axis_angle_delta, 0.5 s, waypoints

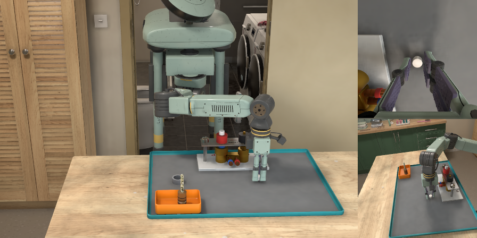R 744 208 27, 0 0 -100, 100 0 0, 25. Base. Camera 2307 -104 879, -92 2 -38, 3 100 0

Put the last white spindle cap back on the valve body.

position: 0.0 0.0 -0.2; rotation: 0.00 -0.39 0.92 0.2; gripper: 0.0
base: 0.0 0.0 0.0
